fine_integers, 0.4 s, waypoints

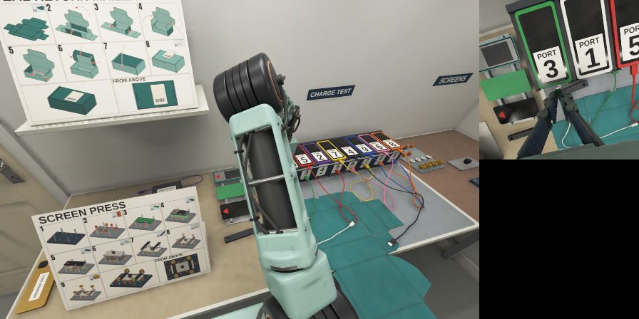R 517 -176 123, 0 0 -100, 0 -100 0, 11. Base. Camera 2 114 699, 73 -19 -65, -25 -97 0
51727,-17625,12332,-31409,-28,-3,1127,0,0,0

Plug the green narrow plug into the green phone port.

53228,-17674,12378,-31407,-45,-6,0,8,-1,0
